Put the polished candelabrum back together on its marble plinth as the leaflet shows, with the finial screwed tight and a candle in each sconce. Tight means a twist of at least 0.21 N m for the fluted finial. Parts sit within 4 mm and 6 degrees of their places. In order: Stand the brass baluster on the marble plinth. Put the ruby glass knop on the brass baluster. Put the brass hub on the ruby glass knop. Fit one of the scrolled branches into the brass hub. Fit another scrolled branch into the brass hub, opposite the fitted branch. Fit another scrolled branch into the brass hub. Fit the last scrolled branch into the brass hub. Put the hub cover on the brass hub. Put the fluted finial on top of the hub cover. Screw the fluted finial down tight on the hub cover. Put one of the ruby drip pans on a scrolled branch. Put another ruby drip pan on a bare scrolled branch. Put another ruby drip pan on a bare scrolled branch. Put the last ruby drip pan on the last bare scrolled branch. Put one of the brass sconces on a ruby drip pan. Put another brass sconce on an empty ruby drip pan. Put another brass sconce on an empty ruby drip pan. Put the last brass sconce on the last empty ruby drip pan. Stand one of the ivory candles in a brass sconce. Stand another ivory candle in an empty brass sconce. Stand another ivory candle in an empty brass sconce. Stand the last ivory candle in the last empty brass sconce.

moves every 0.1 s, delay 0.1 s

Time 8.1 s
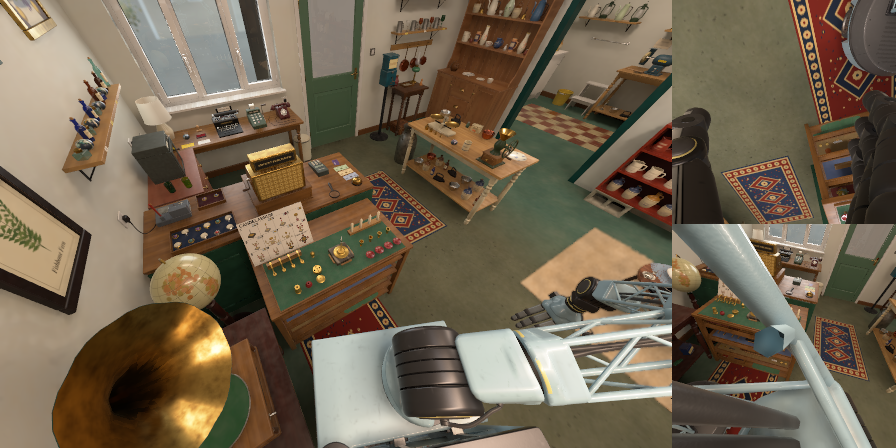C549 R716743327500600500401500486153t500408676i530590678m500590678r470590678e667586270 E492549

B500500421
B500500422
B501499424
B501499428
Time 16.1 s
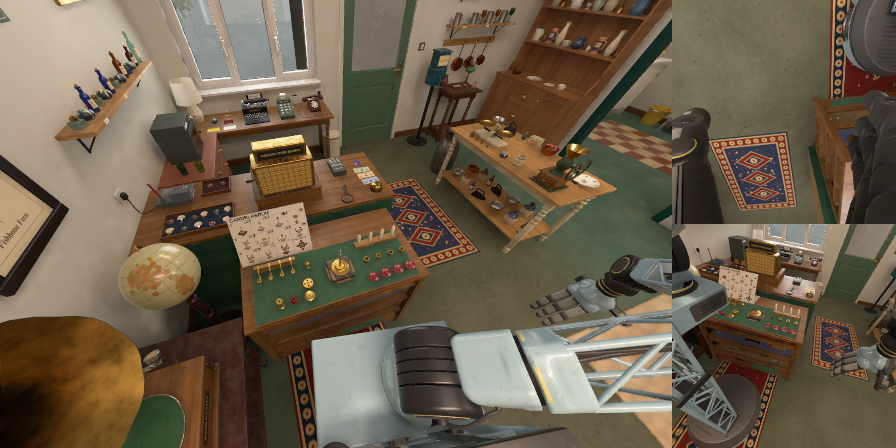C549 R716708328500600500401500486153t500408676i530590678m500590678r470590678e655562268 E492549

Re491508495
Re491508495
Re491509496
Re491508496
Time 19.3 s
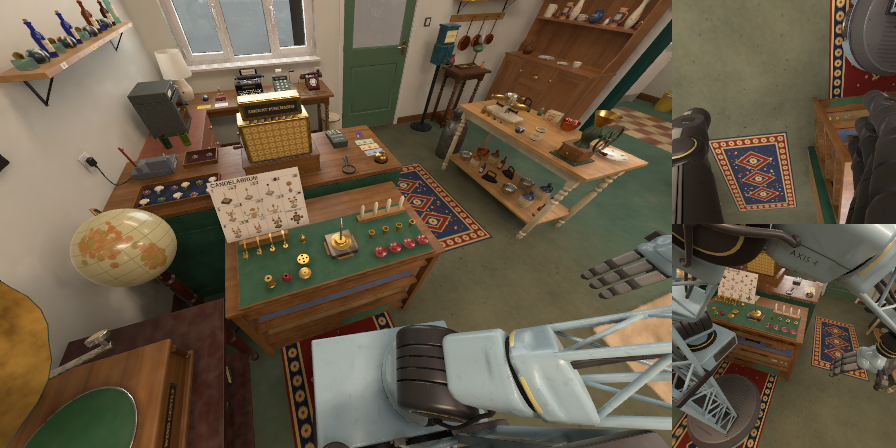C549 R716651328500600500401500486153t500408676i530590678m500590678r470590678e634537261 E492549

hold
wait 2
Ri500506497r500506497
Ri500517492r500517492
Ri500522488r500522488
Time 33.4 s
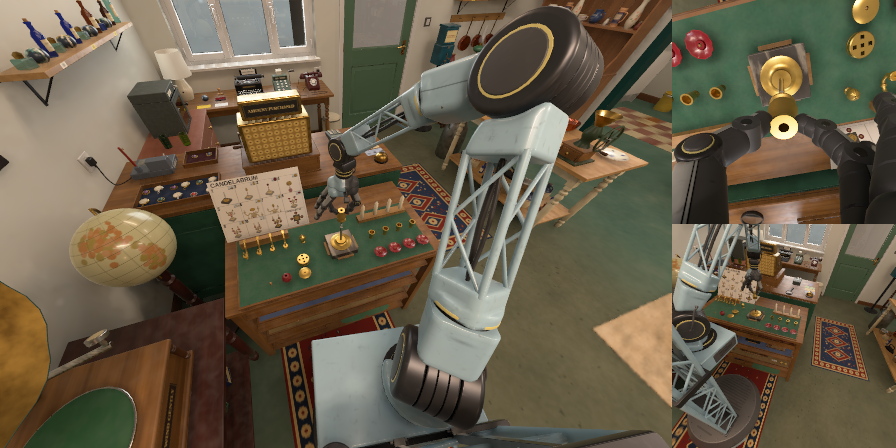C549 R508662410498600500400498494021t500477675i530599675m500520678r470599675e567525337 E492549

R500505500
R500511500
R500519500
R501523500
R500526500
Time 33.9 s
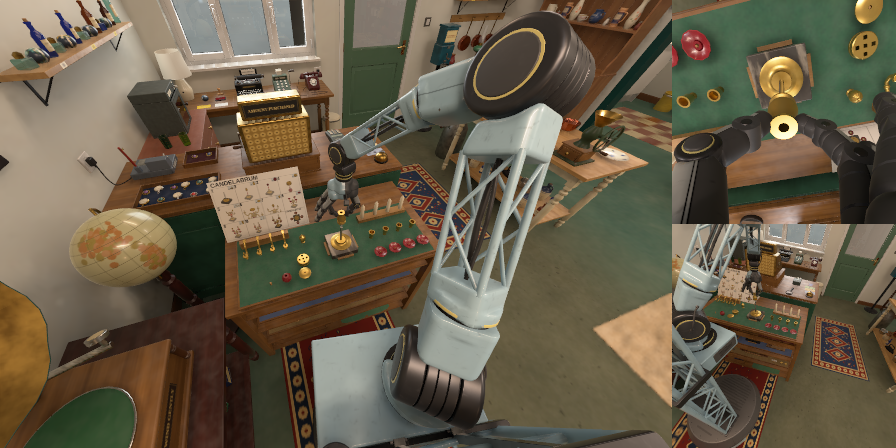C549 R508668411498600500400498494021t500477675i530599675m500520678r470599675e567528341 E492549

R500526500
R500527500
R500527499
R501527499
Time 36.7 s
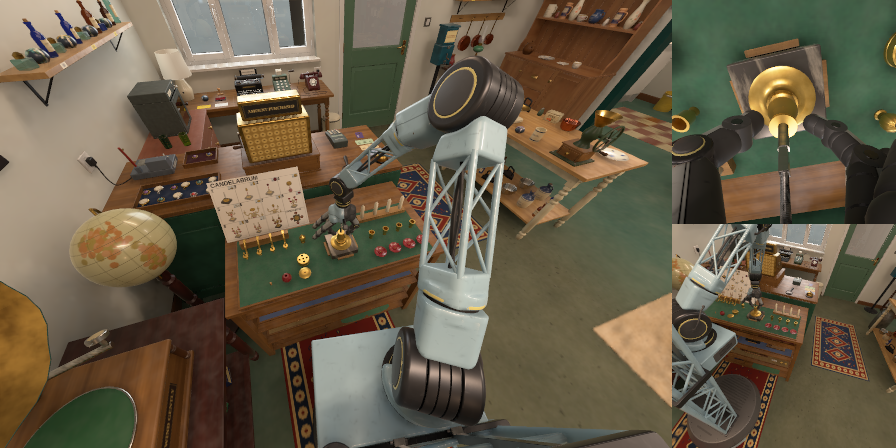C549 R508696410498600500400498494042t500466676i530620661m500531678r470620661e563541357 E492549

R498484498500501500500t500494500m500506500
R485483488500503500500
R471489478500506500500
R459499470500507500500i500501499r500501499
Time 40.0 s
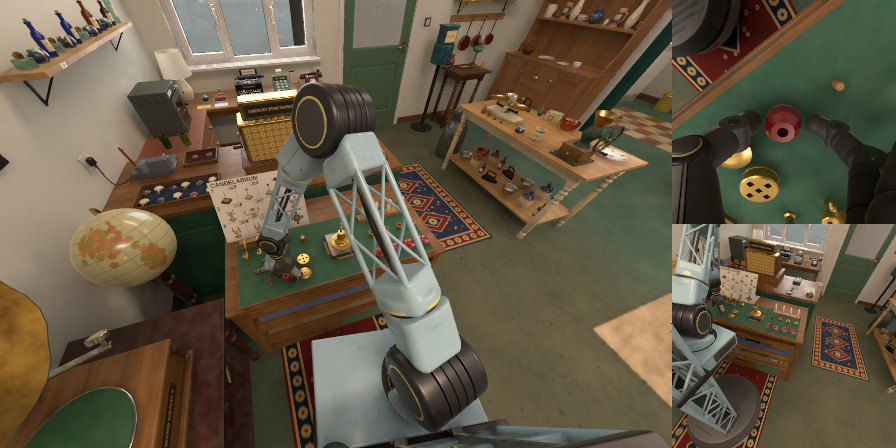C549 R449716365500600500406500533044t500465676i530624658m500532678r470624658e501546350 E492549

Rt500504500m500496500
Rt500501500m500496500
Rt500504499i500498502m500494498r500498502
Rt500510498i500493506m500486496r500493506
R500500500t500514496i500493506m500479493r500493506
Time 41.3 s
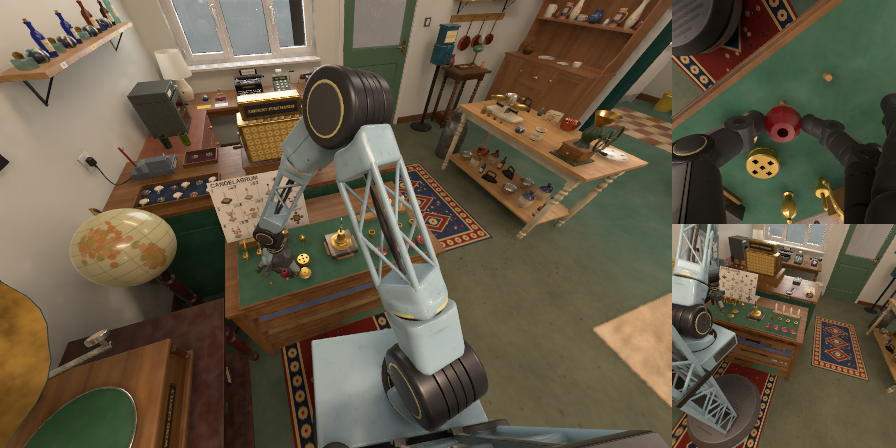C549 R449706365500600500406500533036t500468675i530603673m500528677r470603673e507539346 E492549

R500501500
hold
R501500501
R505497504
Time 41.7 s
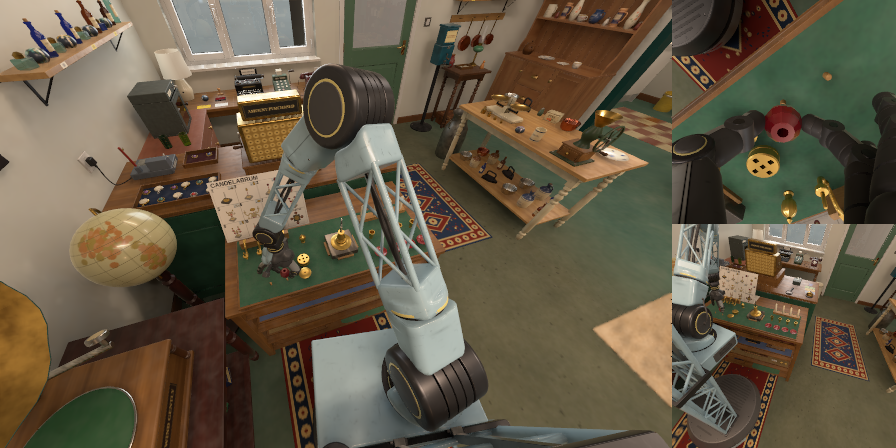C549 R449706365500600500406500533036t500468676i530599675m500528677r470599675e508539346 E492549

R511492508500501500500
R520485515
R528479522500502500500
R534475528500502500500
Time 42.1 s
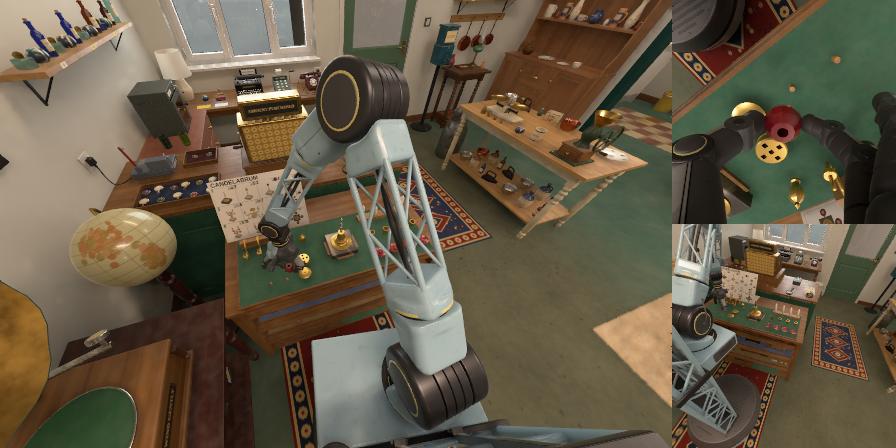C549 R457700371500600500406500534036t500468676i530599675m500528677r470599675e516535346 E492549

R537473530500502499500
R539472530499503499500
R539472530499503500500e542486492
R539472531500503500500e539488491
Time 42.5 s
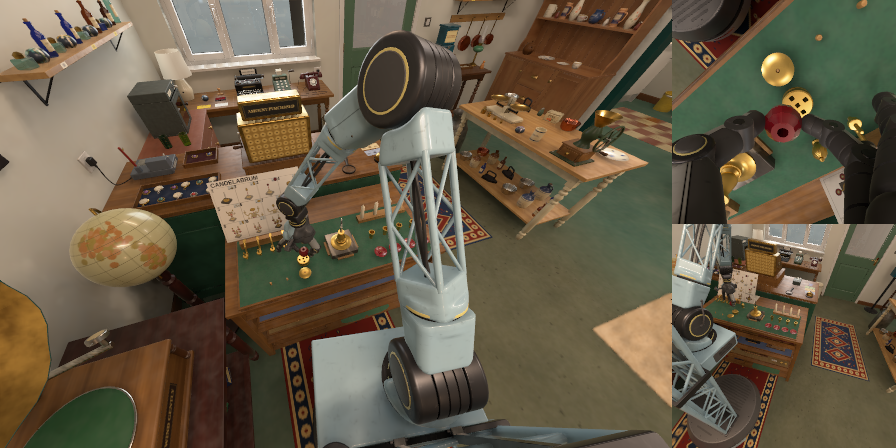C549 R473687384500600500407500538036t500468676i530599675m500528677r470599675e533529343 E492549

R538472531500502499500
R537472531500502499500
R538472531500503499500
R539472531
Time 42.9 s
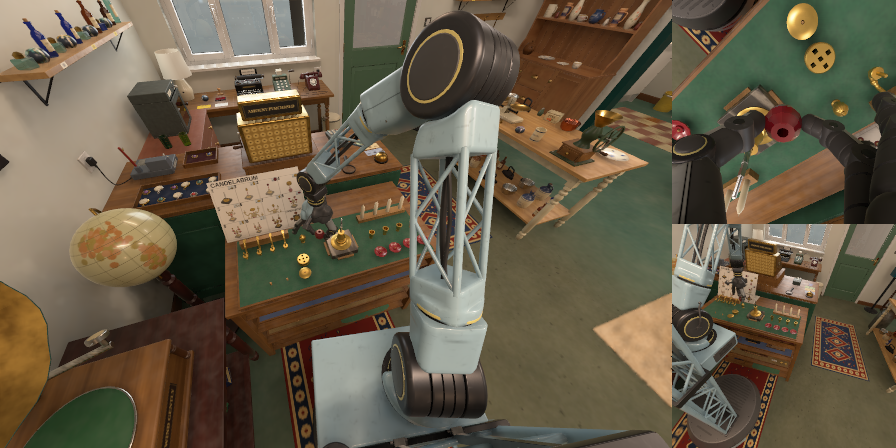C549 R489675397501600500409501541036t500468676i530599675m500528677r470599675e547525339 E492549

R538474530500503500500
R536477529
R533482526499502499500
R524492519
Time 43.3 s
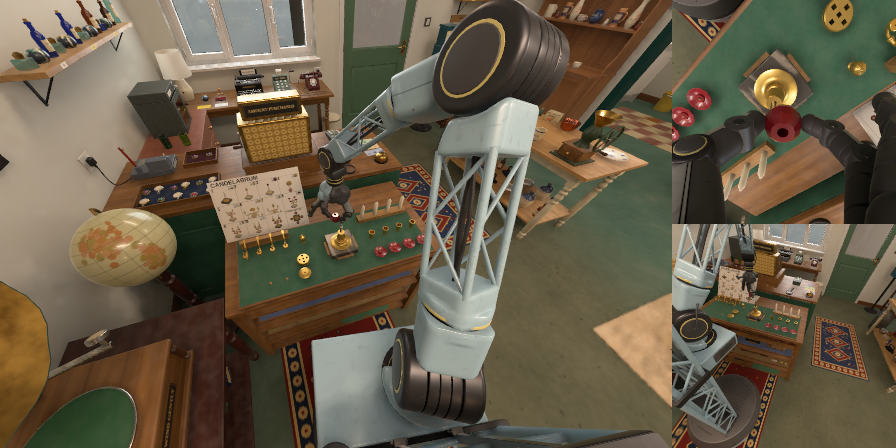C549 R505664409501600500410501544036t500468676i530599675m500528677r470599675e555523336 E492549

R514502512500502499500
R506504505
hold
hold
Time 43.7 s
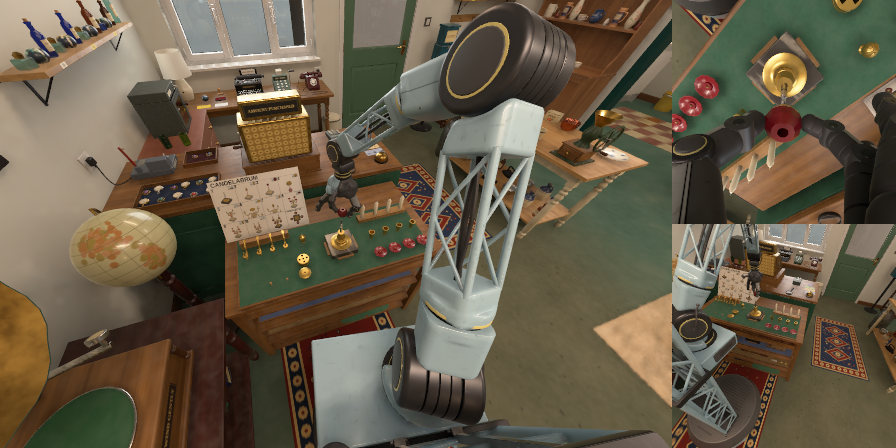C549 R509665413501600499411502545036t500468676i530599675m500528677r470599675e557524337 E492549

hold
R500502500
R499502499
R499503497
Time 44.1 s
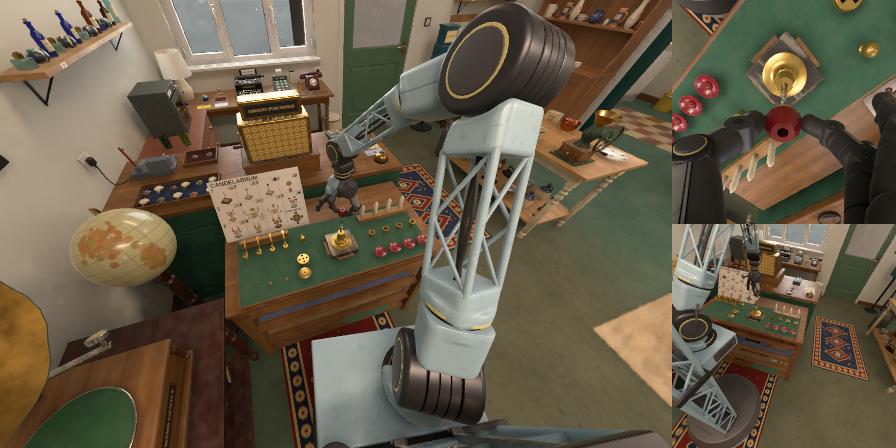C549 R509665412502600500411502545036t500468676i530599675m500528677r470599675e556524337 E492549

R498504496
R499504496
R499505497501499500500
R499505498
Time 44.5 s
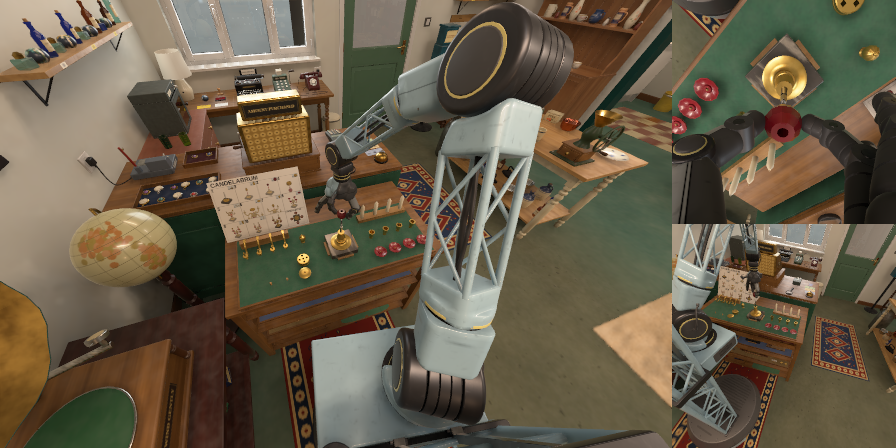C549 R508666411502600500411501545036t500468676i530599675m500528677r470599675e556524337 E492549

R499505499500500500500
R500505500
R501506500
R501505500
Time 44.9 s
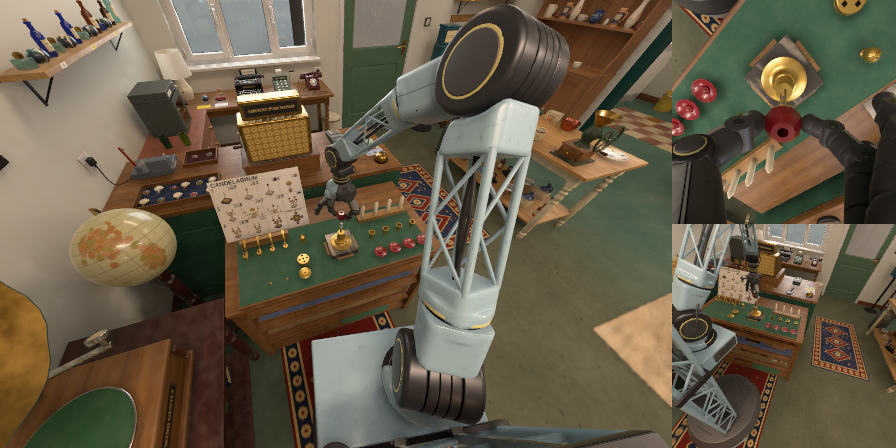C549 R508668411502600500411501545036t500468676i530599675m500528677r470599675e556525338 E492549

R500503500
hold
hold
hold
R500505500
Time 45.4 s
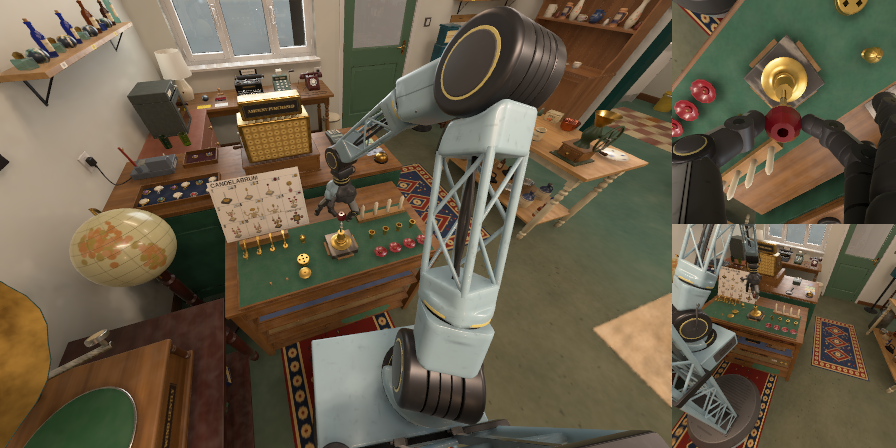C549 R508669411502600500411501545036t500468676i530599675m500528677r470599675e556525339 E492549

R500511500
R500517500
R500522500e501508511
R500525500e501509513
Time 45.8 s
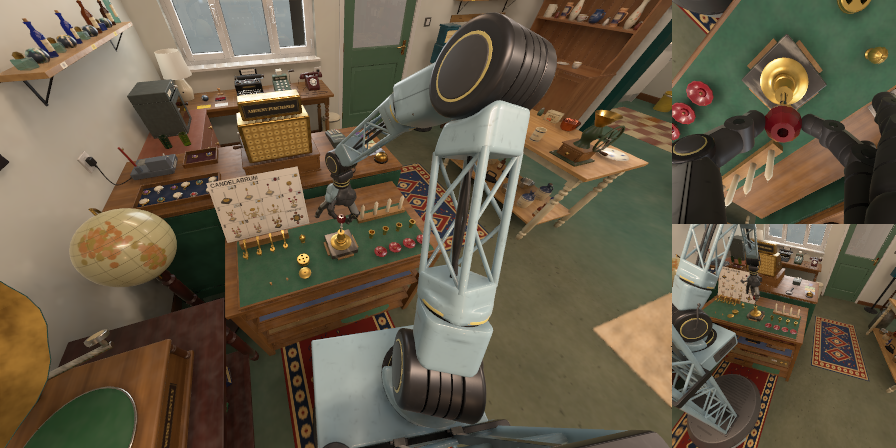C549 R508675411502600500411502545036t500468676i530599675m500528677r470599675e555528343 E492549

R500525500e499509512
R500524499
R500521500
R500517500
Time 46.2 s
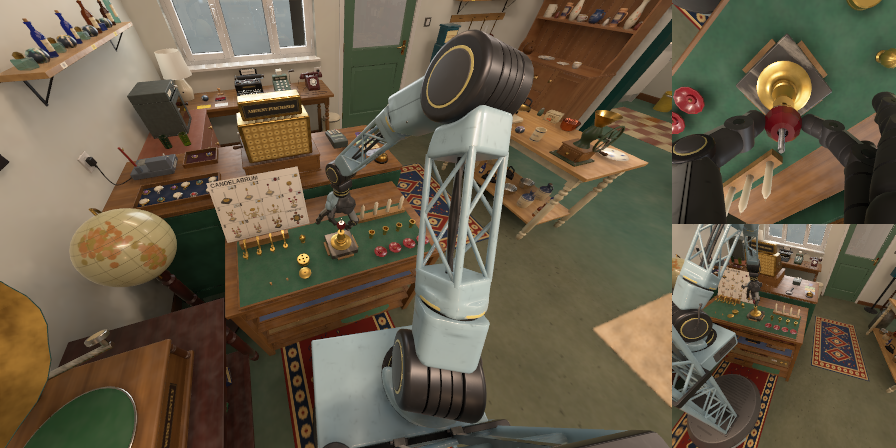C549 R508685411502600500411502545036t500468676i530599675m500528677r470599675e554532349 E492549

R500512500
R500510500
R500509500
R500506500
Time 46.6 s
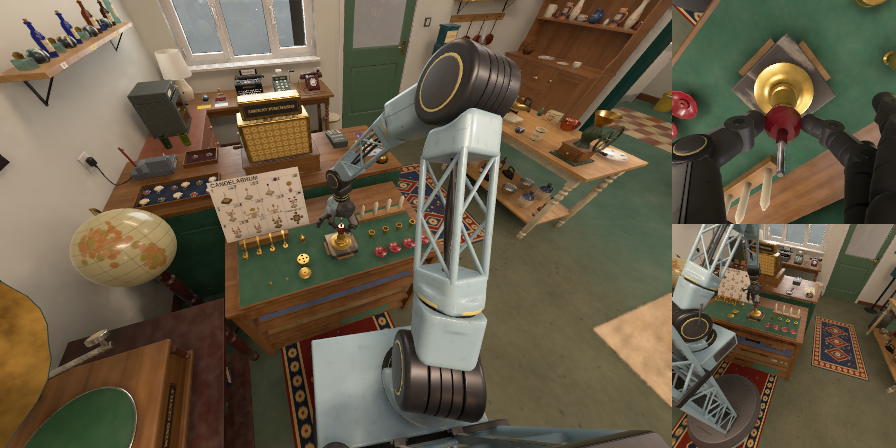C549 R508690411502600500411501545036t500468676i530599675m500528677r470599675e553534351 E492549

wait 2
R500501500t500511497i500499500m500484496r500499500
Rt500504499m500495499
Rt500499500i500501500m500501500r500501500
R500501500i500501500r500501500
Rt500499500
Rt500499500m500501500
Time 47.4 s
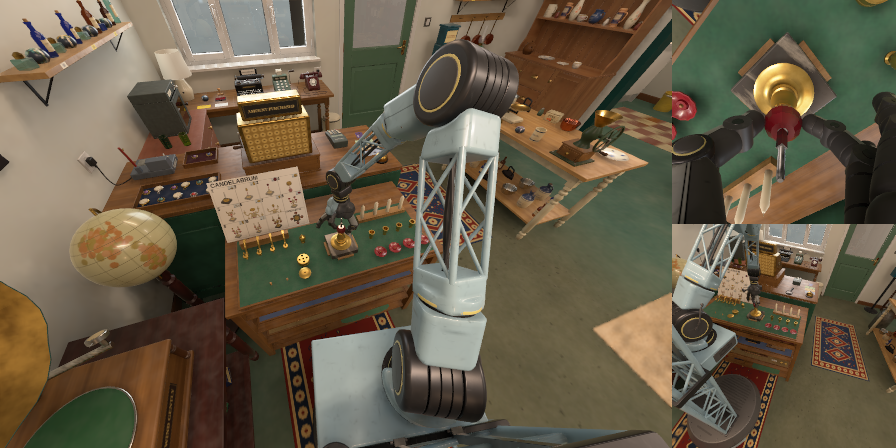C549 R508690411502600500411501545042t500466676i530599675m500531678r470599675e553534351 E492549

R500501500t500497500m500502500
Rt500493500i500508495m500507500r500508495
Rt500493500i500514491m500507500r500515491
Rt500496500i500520487m500505500r500520487
R500499500i500516489r500515490
R500491500i500511491r500509492
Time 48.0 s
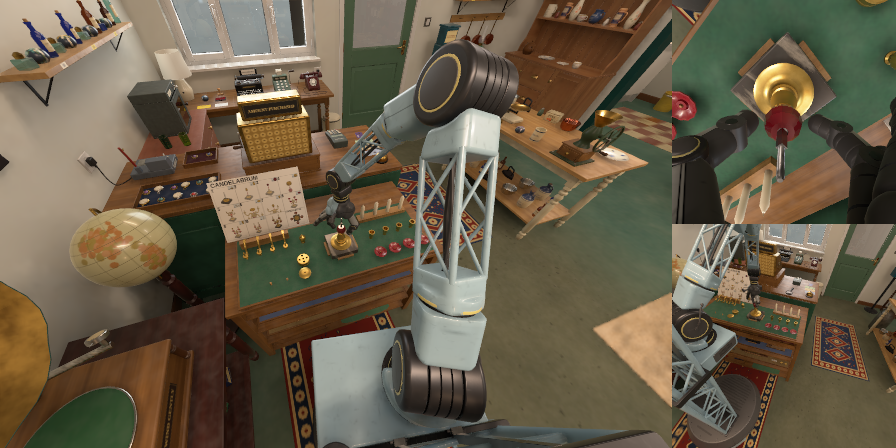C549 R508690411502600500411501545054t500460676i530618663m500537678r470618663e553534351 E492549

R498483498500499500500i500506495r500505495
R488477493500494500500i500504496r500505496
R476478487500487500500r500505496
R462492481500480500500
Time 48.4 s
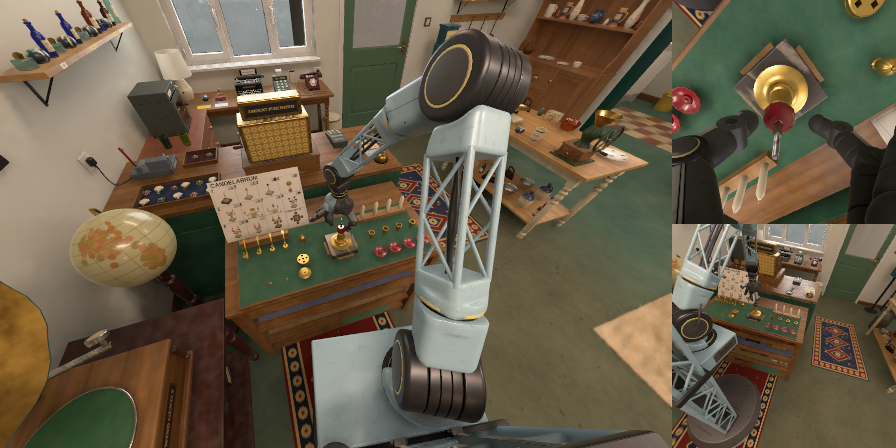C549 R502681408501600501407501536054t500460676i530621660m500537678r470620661e553530345 E492549

R455509477500477500500t500498500m500503500r500504496
R453522476499476500500t500494500i500503497m500506500
R455528476499477501500t500494500m500506500r500503497e482516518
R457531477500477501500t500495500r500503497e480519520
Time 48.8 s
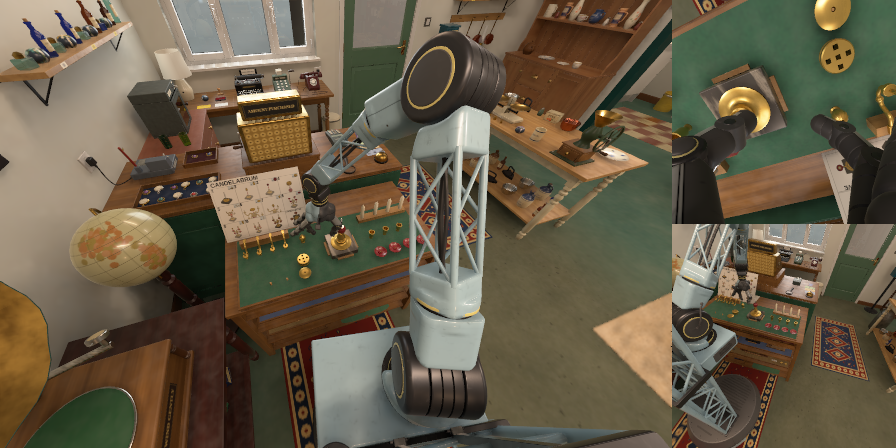C549 R483687398501600500400501502062t500456676i530620661m500542678r470621660e545534351 E492549

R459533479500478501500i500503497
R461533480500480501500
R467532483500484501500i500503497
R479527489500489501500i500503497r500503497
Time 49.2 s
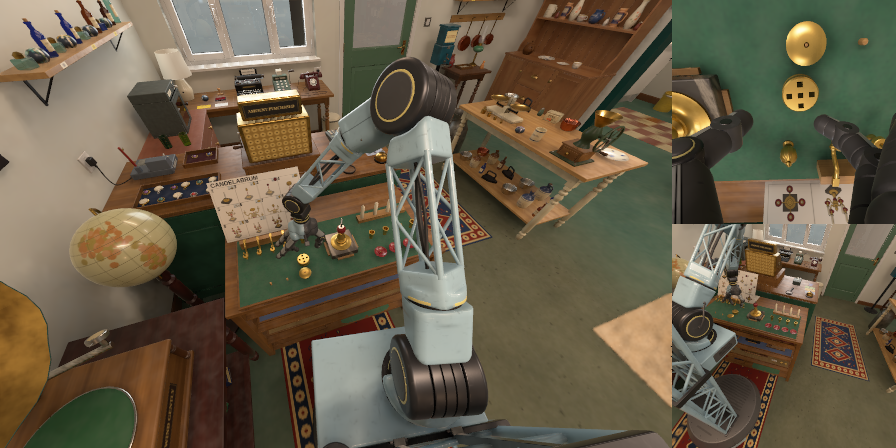C549 R467701390500600500404500473066t500454676i530618663m500543678r470620661e533544359 E492549

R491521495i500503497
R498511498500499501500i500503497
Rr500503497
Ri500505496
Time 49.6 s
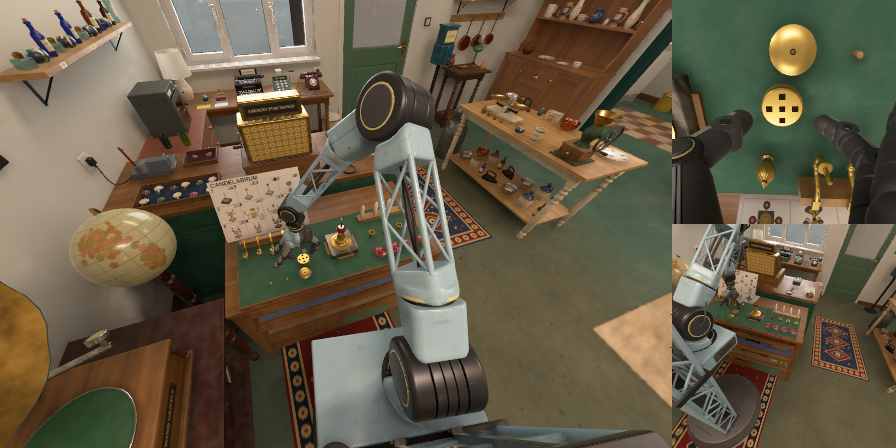C549 R465706388500600500405500469066t500454676i530616665m500543678r470619662e530547362 E492549

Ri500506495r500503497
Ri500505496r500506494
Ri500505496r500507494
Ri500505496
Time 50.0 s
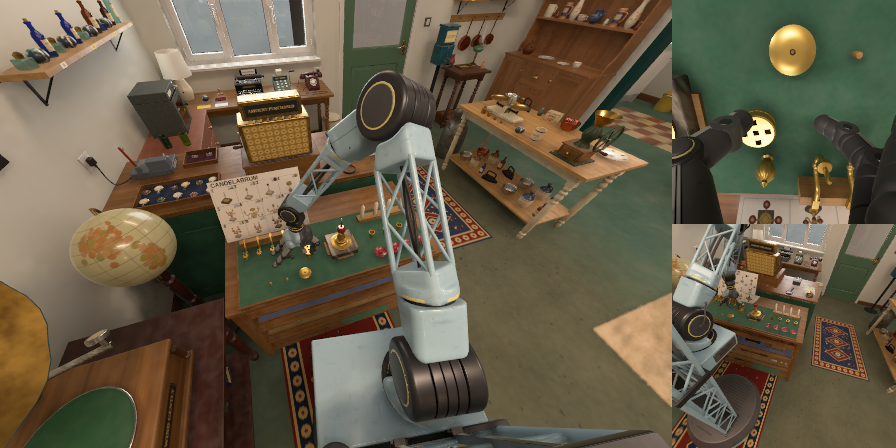C549 R465706388500600500405500469066t500454676i530620661m500543678r470619662e530547362 E492549

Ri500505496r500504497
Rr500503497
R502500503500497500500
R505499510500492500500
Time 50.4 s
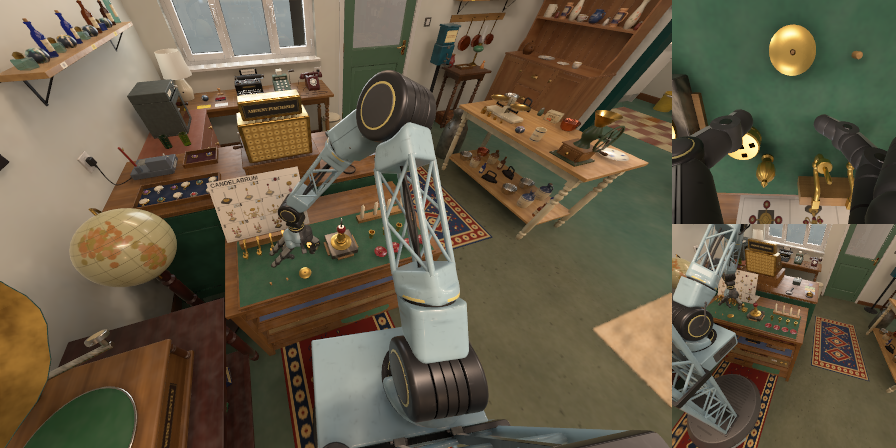C549 R465706389500600500406500467066t500454676i530623659m500543678r470624658e531547362 E492549

R510497521500485500500i500502498
R514495532500478500500
R516498533500476500500
R512505525500482500500i500503497
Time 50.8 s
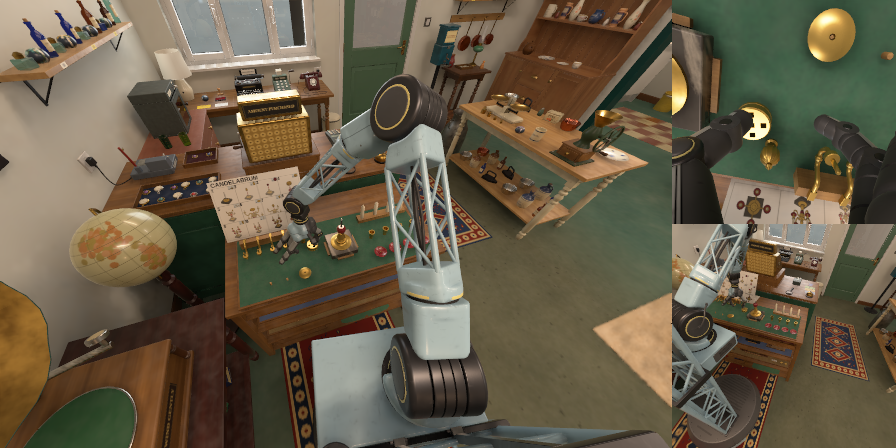C549 R470704400500600500419500442066t500454676i530623659m500543678r470625657e541551367 E492549

R506509514501490500500
R502506505501496500500
hold
R500501500
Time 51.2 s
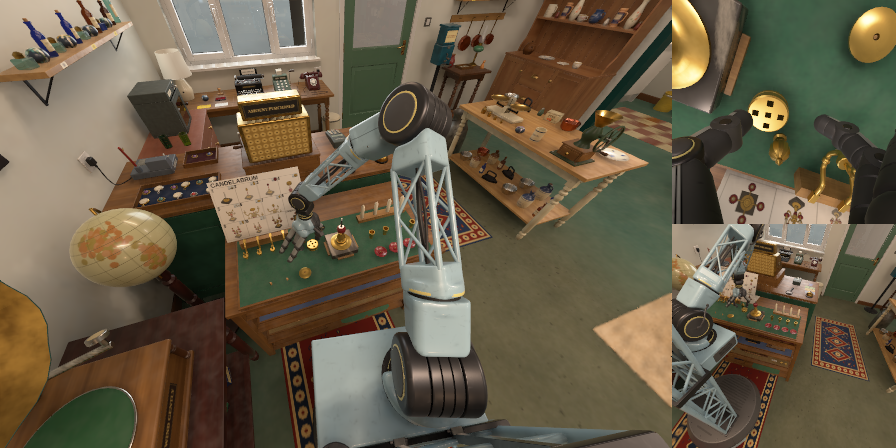C549 R472706404500600500425500434066t500454676i530623659m500543678r470625657e543554369 E492549

hold
R501503502500499500500
R503506506500496500500
R504512510500494500500
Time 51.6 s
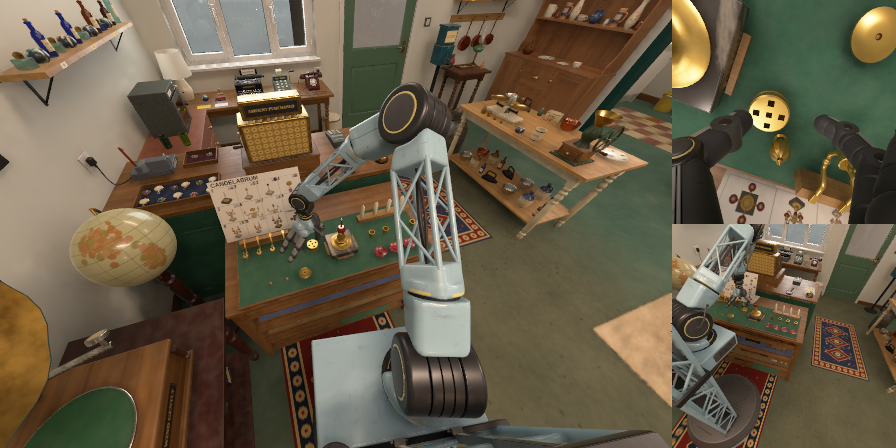C549 R472707405500600500426500432066t500454676i530623659m500543678r470625657e544555370 E492549

R505519512500494500500
R505522510500495500500t500501500i500502498m500499500
R503520505500497500500t500504500i500501499m500494500r500498502
R500515501t500501500i500502498m500499500r500500501e500508505
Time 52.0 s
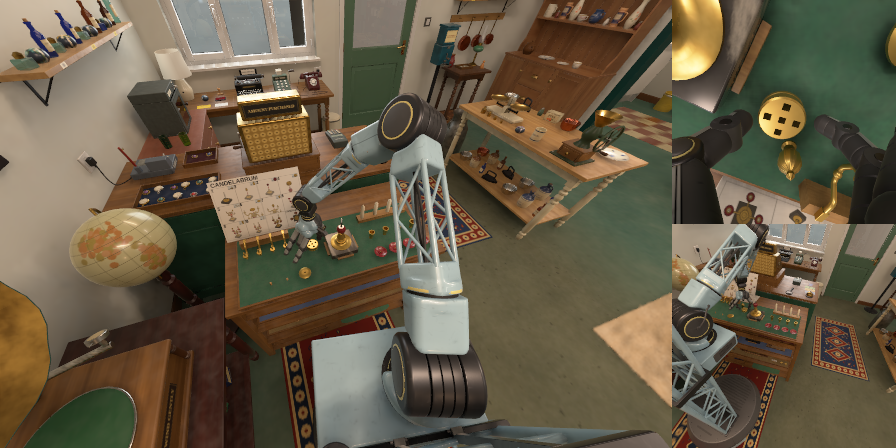C549 R474715408500600499431500427064t500455676i530622660m500542678r470625657e544562374 E492549

Rt500503500m500496500
Rt500500501i500504496m500501500
R501501499t500500501m500501500
Rt500503500i500503497m500498500r500501499
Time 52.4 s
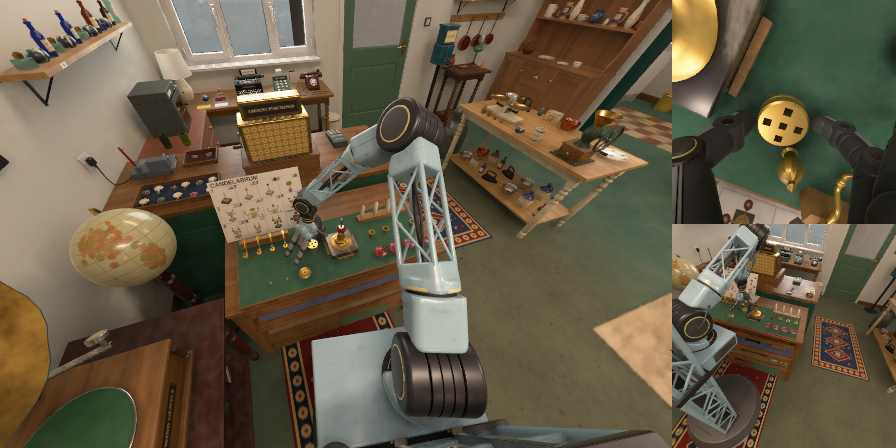C549 R474717409500600500432500427062t500456676i530621660m500541678r470623658e544563375 E492549

Rt500505499m500495500
Rt500506499
Rt500505500i500504496m500495500
Rt500501500m500499500
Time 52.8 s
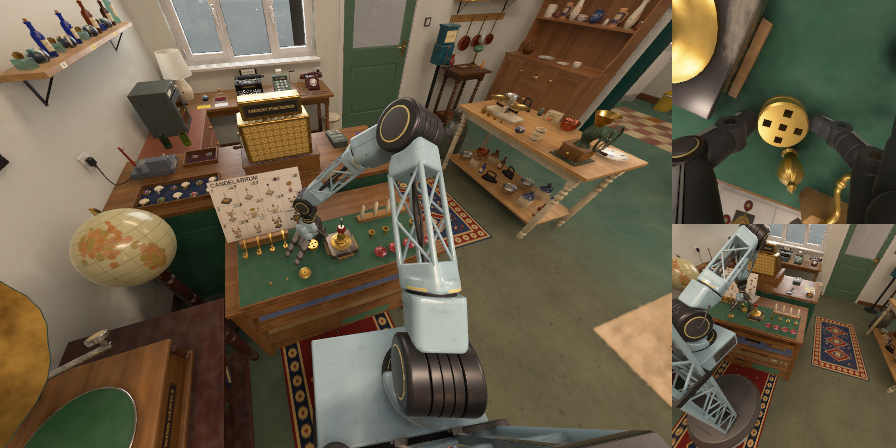C549 R474717408500600500431500427053t500460676i530620661m500536678r470623659e544563375 E492549

Rt500506499i500502498m500491498r500499500
Rt500511498i500499501m500483496r500496503
Rt500515496i500495504m500478494r500493506
R500498500i500493505m500480494r500494505
R500494500t500516496i500493505m500478494r500495504
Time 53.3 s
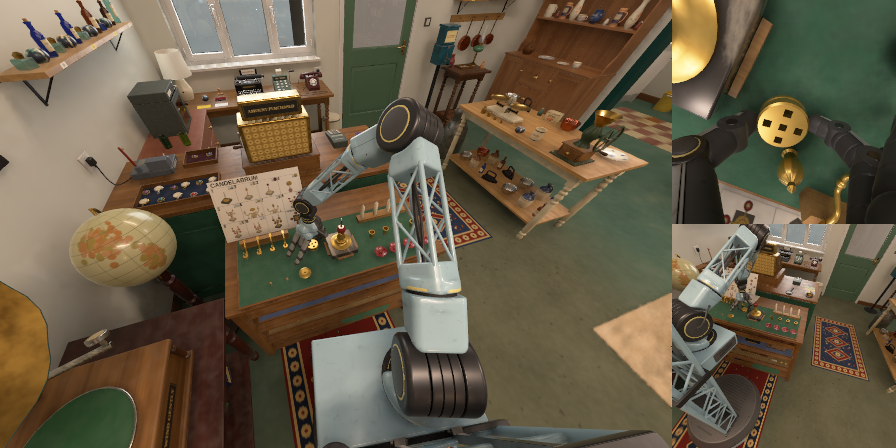C549 R474717408500600500432500427050t500461676i530616664m500534678r470614666e544563375 E492549

R500487500i500493505r500495503
R500480500i500492505r500496503
R500476500
R500480501
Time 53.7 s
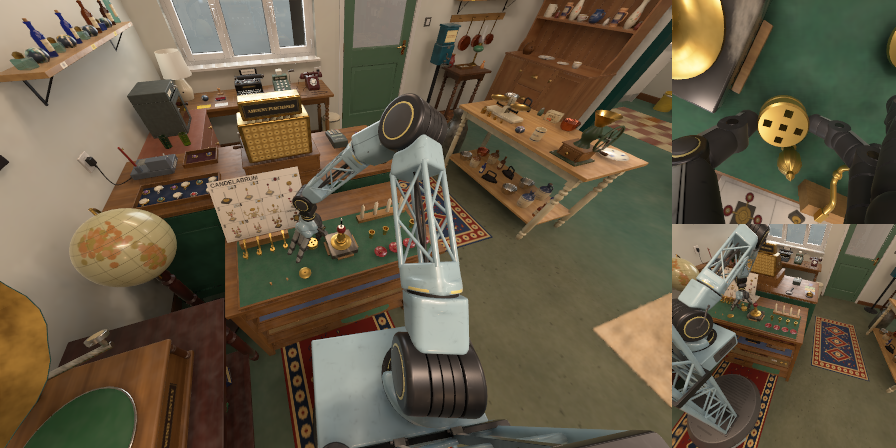C549 R474711408500600500432500427050t500461675i530607671m500534678r470606671e546558372 E492549

R500488500i500496502r500501499
Ri500496502
R500499500i500496502
Ri500496502
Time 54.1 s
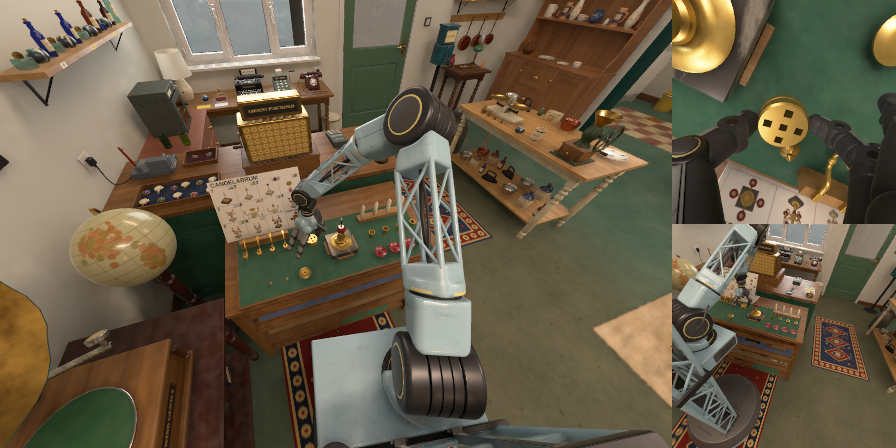C549 R474706408500600500431500427050t500461675i530602673m500534678r470604673e547557371 E492549

hold
R501497500i500497501
R503491500
R507482501501501500500i500497501
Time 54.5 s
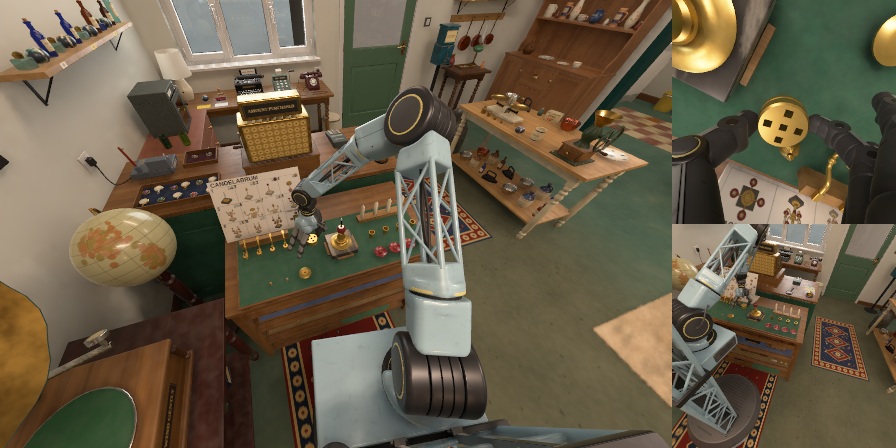C549 R475705408500600500432500427050t500461675i530597675m500534678r470603673e547556370 E492549

R511472501501502501500
R515463502500503501500
R520457503500504500500e525474478
R523455504500505500500e527473475
